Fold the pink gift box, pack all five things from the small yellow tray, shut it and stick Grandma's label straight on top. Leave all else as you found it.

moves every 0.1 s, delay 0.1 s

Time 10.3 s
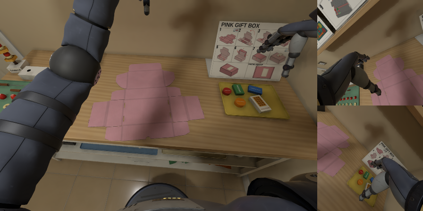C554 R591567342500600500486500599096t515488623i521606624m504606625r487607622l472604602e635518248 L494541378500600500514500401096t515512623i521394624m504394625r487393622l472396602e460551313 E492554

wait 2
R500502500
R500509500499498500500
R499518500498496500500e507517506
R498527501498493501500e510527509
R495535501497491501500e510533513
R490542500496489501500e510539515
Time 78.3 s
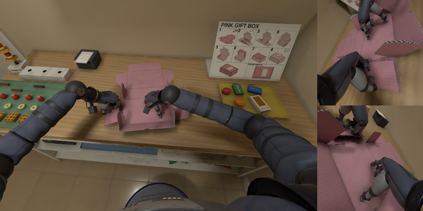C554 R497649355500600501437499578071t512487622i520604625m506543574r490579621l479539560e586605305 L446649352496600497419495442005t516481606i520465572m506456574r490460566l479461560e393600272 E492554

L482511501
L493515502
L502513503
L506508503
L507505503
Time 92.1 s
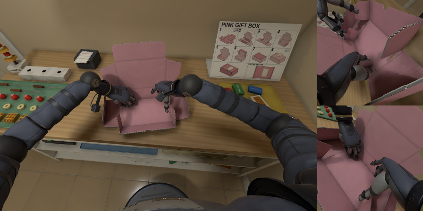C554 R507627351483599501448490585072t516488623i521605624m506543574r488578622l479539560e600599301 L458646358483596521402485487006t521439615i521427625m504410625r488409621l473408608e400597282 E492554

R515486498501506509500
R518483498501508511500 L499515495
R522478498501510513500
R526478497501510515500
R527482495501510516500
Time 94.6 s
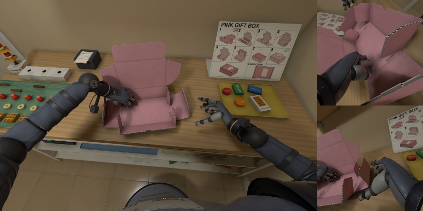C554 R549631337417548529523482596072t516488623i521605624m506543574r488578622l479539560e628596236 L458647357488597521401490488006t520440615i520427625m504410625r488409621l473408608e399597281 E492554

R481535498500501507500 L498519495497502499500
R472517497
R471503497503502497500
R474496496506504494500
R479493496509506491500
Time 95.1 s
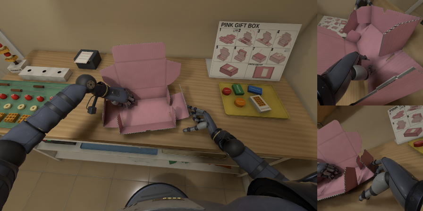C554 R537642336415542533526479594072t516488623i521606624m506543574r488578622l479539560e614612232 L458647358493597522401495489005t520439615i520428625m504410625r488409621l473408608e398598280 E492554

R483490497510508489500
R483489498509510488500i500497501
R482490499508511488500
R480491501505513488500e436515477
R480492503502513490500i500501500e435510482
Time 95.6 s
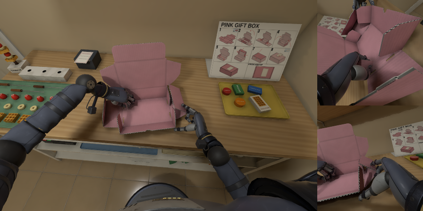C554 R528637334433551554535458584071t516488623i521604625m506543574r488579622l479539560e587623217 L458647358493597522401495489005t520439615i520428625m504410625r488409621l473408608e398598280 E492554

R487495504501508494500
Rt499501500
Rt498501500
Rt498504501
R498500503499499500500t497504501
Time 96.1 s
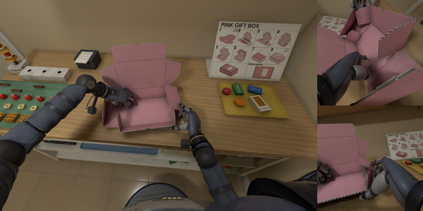C554 R525636335443555561540454579071t514488623i521604625m506543574r488578622l479539560e569626212 L458647358493597522401495489005t520439615i520428625m504410625r488409621l473408608e398598280 E492554

R493497511496494496500t498504501
R489494519493490492500t500504501
R488493522489490490500t502504501
R487494521486492490500t505503501
R486496519485494489500t506503501
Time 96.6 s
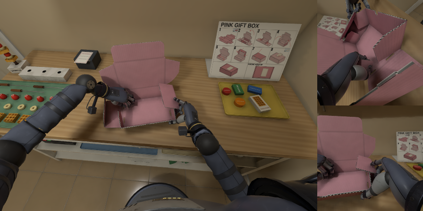C554 R520633341443568547526461588066t512492624i521604625m506543573r488578622l479539560e582629228 L458647358492597522401495488006t520439615i520427625m504410625r488409621l473408608e398598280 E492554

R487498517485496488500t507503501
R488502513488497485500
R489504510492497483500t502494499
R490506507495498482500t500498500i499502499
R491509505496498481500t500503501i498502499
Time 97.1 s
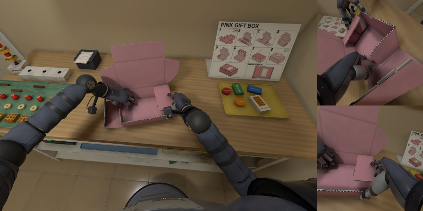C554 R516632347462588530512473596072t515487623i522605624m506543574r488578622l479539560e583631254 L458647358492597522401495488006t520439615i520427625m504410625r488409621l473408608e398598280 E492554

R493511503495497481500t499504500i497502499
R495512503492495482500t501505501i498503499
R497514503489493483500t501504501 L499518496
R498515504487492484500t502501501i501500500
R499515504484492487500t502498500i503492503
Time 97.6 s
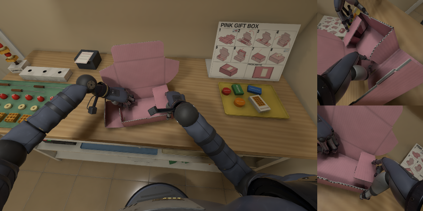C553 R515633347489597522496477597071t515492624i518612621m506543574r488579622l479539560e577630267 L458647358492597522401495488006t520439615i520427625m504410625r488409621l473408608e399599281 E492554

R500516505486495492500t501496499i505488505
R499503505500500500500 L499503504499500500500
hold
Rt500499500i503491503 L500504503
Ri502493502
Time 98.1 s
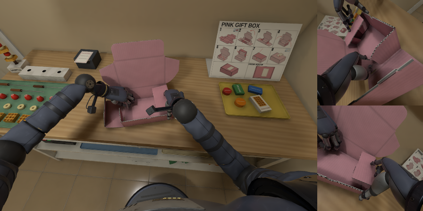C554 R515631347493597522492478597072t516488623i522605624m506543574r488578622l479539560e577629270 L458646358493597522401496487005t521439614i522426625m504410625r488409621l473408608e399598279 E492554

hold
hold
R500510500493499498500 L501510498498501502500
R501516500488497496500 L502517495497502503500
R501521500485496495500 L502518495497503503500
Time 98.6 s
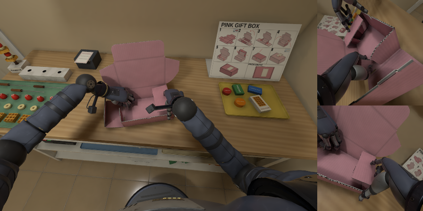C554 R515632347494598518491482598073t516487623i522607623m506543574r488578622l479539560e576629272 L458647359492597522401495488005t521439614i521426625m504410625r488409621l473408608e399598280 E492554

R501526501483497494500
R501527502484498495500i502488504 L502518496
R502528503
L502518497
hold
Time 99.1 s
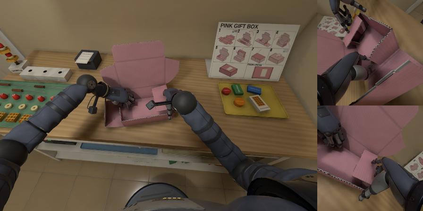C553 R515632348497599511487489598075t516488623i521612621m506543574r488579622l479539560e575628278 L458647359492597523401495488006t519439615i520427625m504410625r488409621l473408608e399599282 E492554

Lt499491494i502510499
Lt495527511i500501500
Lt496527511i501500500
Lt496530510i501499500
Lt497521503
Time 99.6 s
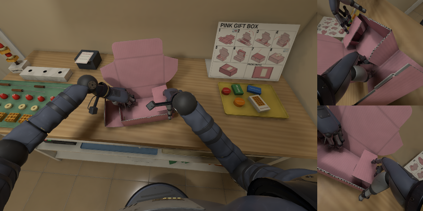C553 R515632348496599512487488598076t516488623i522613621m506543574r488579622l479539560e575628277 L459647359493597522401495489025t515460624i518430624m504410625r488409621l473408608e399599282 E492554

Lt499516501
hold
Lt501512500
Lt501513499
Lt502510499
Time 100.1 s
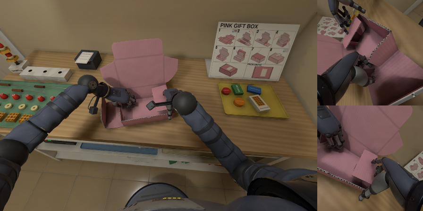C553 R515632348496599512487488598076t516488623i522613621m506543574r488579622l479539560e575628277 L459648359492597522401494490041t513476625i518430624m504410625r488409621l473408608e399599282 E492554

Lt503502499
hold
hold
L498511500497497505500t501499500i501498501
L499505499497493508500t500501500i501500500
L501500498497492508500t499503500i500500499m500499500r500499500l500499500
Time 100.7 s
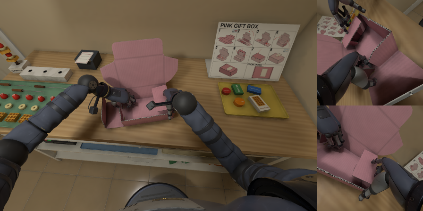C553 R515632348496599512487488598076t516488623i522613621m506543574r488578622l479539560e575628277 L459647358490597521401492488046t515481624i518429624m504410625r488409621l473408608e399599282 E492554

L501496500497492507500t499504500i500499500m500497500r500497500l500498499
L501492503498495505500t499508500i499493500m500495500r500495500l500496498
L501492505t500508501i501487502m500497500r500497500l500498499
L500494505t500507500i502488501m500501500r500501500l499499500
L500495505t501504500i502492501m500504500r500504500l499502501
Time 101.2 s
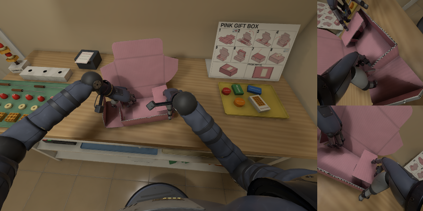C553 R515632347496599512487488598076t516488623i522613621m506543574r488578622l479539560e575628277 L459643356478596517404482478059t514488624i518422624m504406625r488405621l473408608e399596283 E492554

L500498505i502497500m500506500r500506500l499503501
Li501498500m500506500r500506500l500502501
Ll500501500
hold
hold
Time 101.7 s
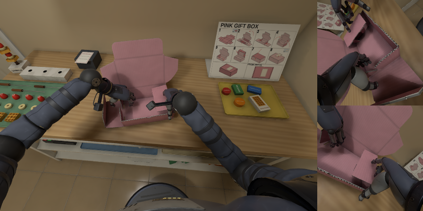C553 R515632347496599512487488598076t516488623i522613621m506543574r488578622l479539560e575628277 L459640356478596517404482478064t515492624i521414625m504413625r488412621l472411609e399595284 E492554

hold
Ll500498499
L500505506
L500505507l500498499
Ll499498499
hold
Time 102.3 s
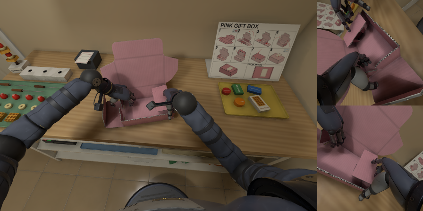C553 R515632347496599512487488598076t516488623i522613621m506543574r488578622l479539560e575628277 L459641356478596517404482478064t515492624i521414625m504414625r488413621l474416611e399596284 E492554

hold
Lt502483501i501510501
Lt501484502i502506502
Lt503474497i502513499
Lt503473494i502513498
Lt504474493i501513498
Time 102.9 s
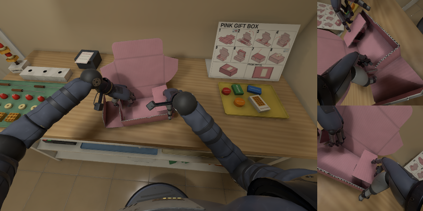C553 R515632347496599512487488598076t516488623i522613621m506543574r488578622l479539560e575628277 L459641356478596517404482478036t517470624i523425626m504414625r488413621l474417611e399596284 E492554

Lt503478493i500512497
Lt503481492i499512496
Lt503480490i498512496
Lt503478487
Lt502478487
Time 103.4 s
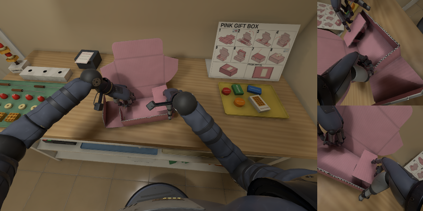C553 R515632347496599512487488598076t516488623i522613621m506543574r488578622l479539560e576628277 L459641356478596517404482478009t521448618i523434624m504414625r488413621l474417611e399596284 E492554

Lt501478486
Li499514495
L500504504499500500500i499515495
Lt502481487i499516495
L500506504499500499500
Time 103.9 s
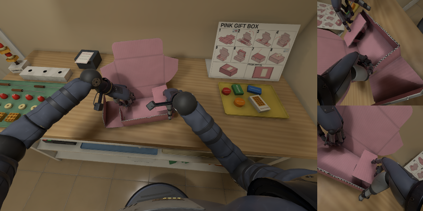C553 R515632347496599512487488598075t516488623i522613621m506543574r488578622l479539560e576628277 L459641356478596517404483477007t520445618i523431624m504414625r488413621l474417611e399596284 E492554

L499508504
L499511502499500500500
L500514502
L500516502
L499516503
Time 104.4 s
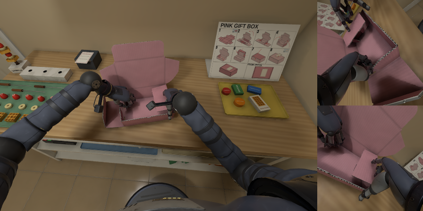C553 R515632348496599512487488598076t516488623i522613621m506543574r488578622l479539560e575628277 L459643356480596517404484477007t521444617i523431624m504414625r488413621l473417611e399597283 E492554

L499515503
L498515504
hold
hold
hold
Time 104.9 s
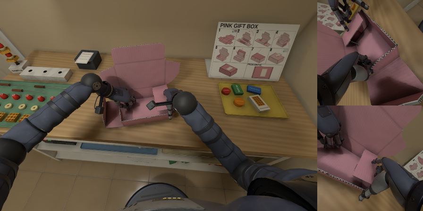C553 R515632348497599512487488598076t516488623i521614621m506543574r488579622l479539560e575628277 L459644356481596518404485477007t521444617i523431624m504414625r488413621l473417611e399598283 E492554

R502524504489497499500
R505520505492497503500
R506518506494500507500
R505516507496503511500
R503515506498504514500
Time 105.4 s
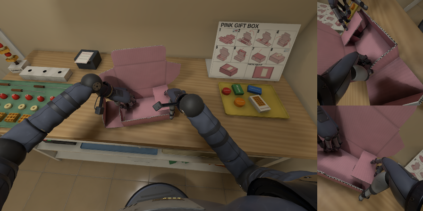C553 R517632348486598515487483598074t516488623i524610623m506543574r488578622l479539560e579628272 L460645355481597517404485477007t522444617i523430624m504414625r488413621l473416611e399598282 E492554

R502515506499505515500
R502513506500505515500i500491503
R502511506500505515500t500503501
R502510506500505515500t500507502
R501509507500505516500t500511503
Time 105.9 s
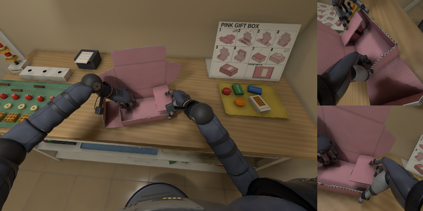C554 R517633349460588523501475597073t516484622i527602626m506543574r488578622l479539560e582631259 L460645355481597517404485477007t522443617i523430624m504414625r488413621l473416611e399598281 E492554

R501505506501505517500t499512504
R501503503501504515500
R501504503501503509500
R500504503500502504500t500494498
R500504503t500491497
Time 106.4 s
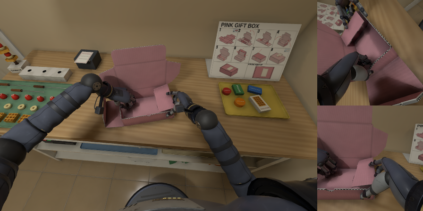C554 R517633350442576529513474596064t513492624i526598627m506544573r488578622l479539560e581632249 L459645355481597517404485477007t522443617i523430624m504414625r488413621l473416611e399597281 E492554

Rt501493498
Rt502502501
Rt502504501
R499504503498500497500t502504501
R497505505497498490500
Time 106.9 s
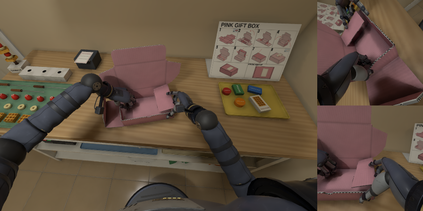C554 R517633350442576529513474596071t513485622i526598627m506543573r488578622l479539560e581632249 L459645355481597517404485477007t522443617i523430624m504414625r488413621l473416611e399597281 E492554

R495506507497498485500
R495508507497498482500t500511504
R496509505497498482500t499511504e496498523
R496510504497498482500
R497511504496497482500t499510502
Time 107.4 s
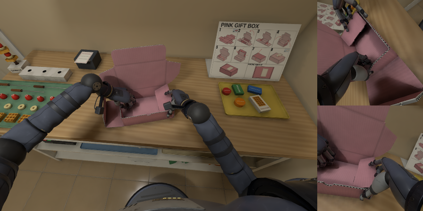C554 R516634352465590524502475597066t514491624i526599626m506543573r488578622l479539560e579631259 L459645355481597517404485477007t522443617i523430624m504414625r488413621l473415610e399597281 E492554

R499511503494496483500t498505501
R500510503492494484500t498500500i499498501
R501510502491493484500
R501510503490493486500
R501509503487492489500
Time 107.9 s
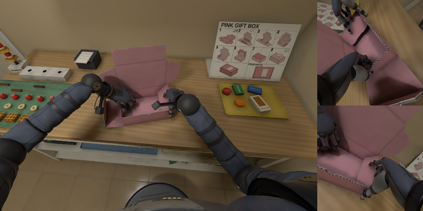C554 R516636351491599513486486598065t512491624i526599627m506543573r488578622l479539560e577629271 L460645355481597517404485477007t522443617i523430624m504414625r488413621l473415610e399598281 E492554

R502509503488493493500t498495498i499500500
R502509503492497497500t498493497
Rt498492497i500502500
Rt499497499
Rt500503501
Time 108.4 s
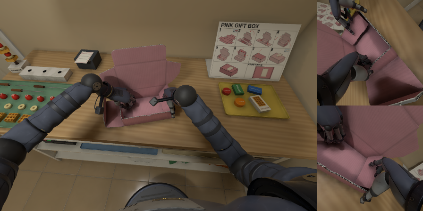C554 R516637351499600503478497598073t510483621i526598627m506543573r487578622l479539560e576627279 L459645355481597517404485477007t522443617i523430624m504414625r488413621l473415610e399598281 E492554

R501507501496498499500t504512504i489497499r502469479
R499504500494493499500t505505502r503462447
R499502499494489500500i491495499r502468447
R502501499496487500500i494494500
R506501500498486500500i498493501
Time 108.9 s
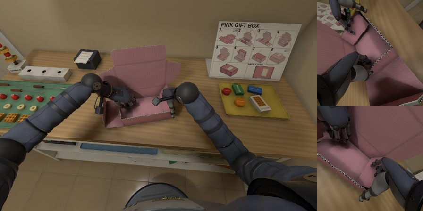C554 R516636350500600498467502594069t516487623i517598625m506543574r490540571l479539560e576625280 L460645355481597517404485477007t522443617i523430624m504414625r488413621l473415610e399597281 E492554

R508501501498485500500i499493500
R509502502499485500500i499494500 L498509501
R508502502499484500500i499495500
R508503502499483500500i499493500
R508503503499483501500
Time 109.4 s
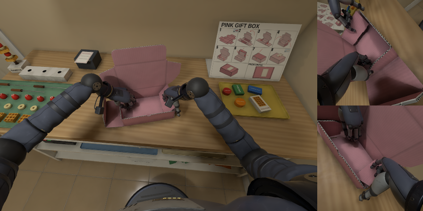C554 R519636350501600498440502580065t515488623i515592625m506544573r490540566l478539560e585622283 L460645355481597517404485477007t522443617i523430624m504414625r488413621l473415610e399597281 E492554

R507504504499483501500i500494500
R505504506499483500500i500493500
R504505508498482500500i500493500
R503505509498482501500
R503505509499482501500t500514503i500492500m500500501r500500499l500500499
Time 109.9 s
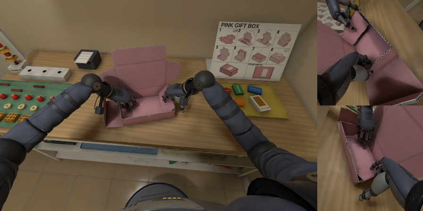C554 R520636352500600497417502556061t515488623i515585625m506543572r490540566l478539560e590618287 L460645355481597517404485477007t522443617i523430624m504414625r488413621l473415610e399597281 E492554

R502506509499482500500m500501500r500501498l500500498
R501506509499482500500t500513502i500493500m500501499r500500497l501500498
R500506508499482500500t500507500i500494500r500501498l501501498
R500506507499483500500t500505500i500494500r500500498
R499506507498483500500t500504500i500494500m500500501
